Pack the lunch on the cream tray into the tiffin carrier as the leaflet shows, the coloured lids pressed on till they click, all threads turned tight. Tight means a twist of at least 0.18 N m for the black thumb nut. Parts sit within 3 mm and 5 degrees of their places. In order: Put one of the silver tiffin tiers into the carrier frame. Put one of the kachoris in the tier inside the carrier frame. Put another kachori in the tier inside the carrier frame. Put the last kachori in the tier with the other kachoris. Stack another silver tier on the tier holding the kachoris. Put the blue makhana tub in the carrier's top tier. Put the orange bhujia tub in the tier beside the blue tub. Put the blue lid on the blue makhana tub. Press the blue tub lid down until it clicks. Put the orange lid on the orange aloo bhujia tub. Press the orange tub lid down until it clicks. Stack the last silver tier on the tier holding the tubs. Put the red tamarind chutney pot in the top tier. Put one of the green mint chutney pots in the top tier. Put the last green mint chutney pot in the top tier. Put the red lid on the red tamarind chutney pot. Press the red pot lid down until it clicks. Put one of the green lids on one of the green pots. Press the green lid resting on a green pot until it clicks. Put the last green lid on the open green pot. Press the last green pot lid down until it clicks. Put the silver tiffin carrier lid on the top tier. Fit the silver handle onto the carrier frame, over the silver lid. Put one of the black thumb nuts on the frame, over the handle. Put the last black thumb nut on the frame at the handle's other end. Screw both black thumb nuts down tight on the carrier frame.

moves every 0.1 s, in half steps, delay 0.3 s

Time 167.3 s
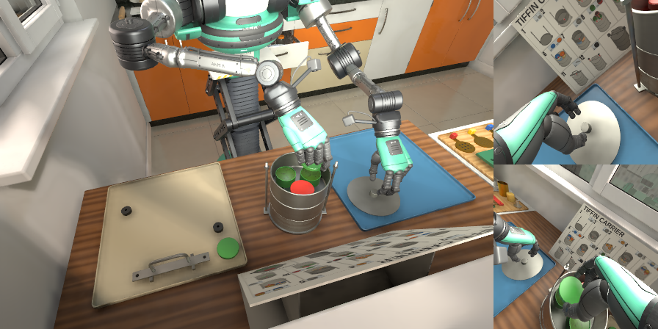C544 R535606362518598509552498414035t515512625i515581626m506544572r490540564l478539558e433553408 L584640370499600499483501599035t515478624i523428625m507428626r490460566l479461559e582600478

R497500500
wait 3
R501514502
R501528502
R501536502e503510500
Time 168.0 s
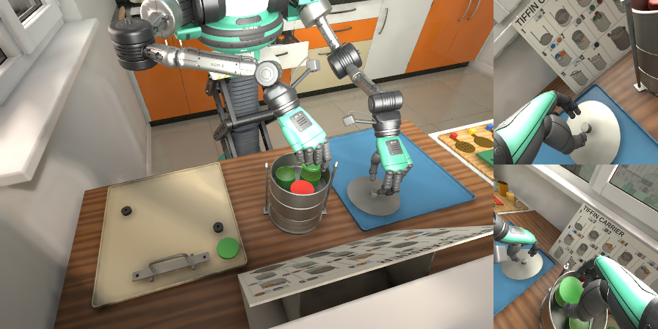C544 R534607362518598509552498414035t515512625i515581626m506544572r490540564l478539558e433553408 L584640370499600499483501599035t515478624i523428625m507428626r490460566l479461559e582600478

R500532500e503508500
R500528500e503508500
R500522500
hold
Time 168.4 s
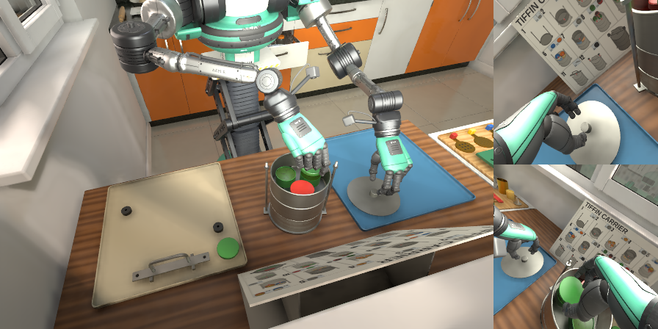C544 R534612362518598509552498415035t515512625i515581626m506544572r490540564l478539558e434555408 L584640370499600499483501599035t515478624i523428625m507428626r490460566l479461559e582600478

R498502501
hold
hold
Ri500499500
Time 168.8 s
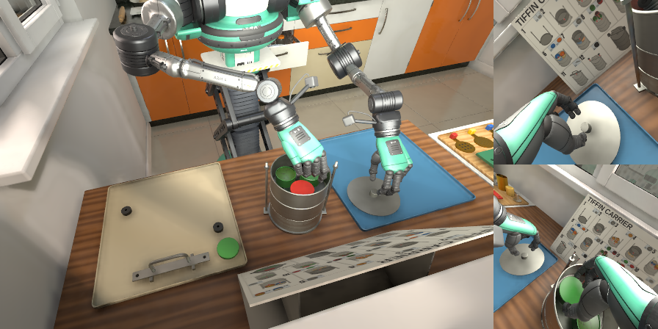C544 R534616362518598509552498415035t515512625i515581626m506544572r490540564l478539558e434556408 L584640370499600499483501599035t515478624i523428625m507428626r490460566l479461559e582600478

Rt500501500
Rt500499500i500501500
Rt500498500
Rt500498500i500502500
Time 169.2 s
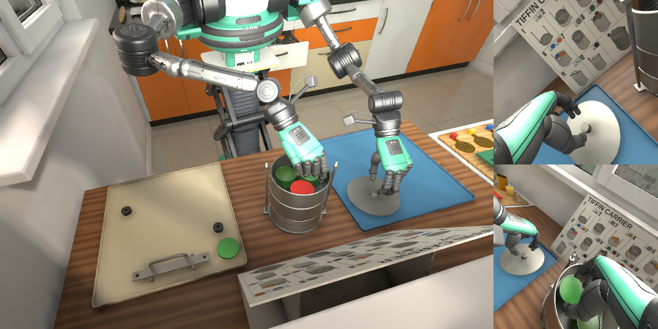C544 R534616362518598509552498414035t515512625i515581626m506544572r490540564l478539558e434556408 L584640370499600499483501599035t515478624i523428625m507428626r490460566l479461559e582600478

hold
R500498500m500500501r500500501l500500501
R500492500i500501500m500500502
R500488500r500500502
